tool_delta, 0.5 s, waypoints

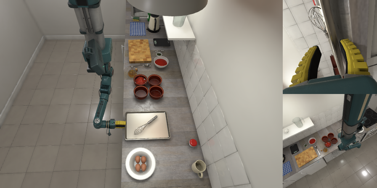R -105 1256 549, 99 15 5, -15 99 -1, 48. Base. Camera 1298, 2 82 57, 100 -3 0

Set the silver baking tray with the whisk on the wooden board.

R500499513503501501499 B500500500
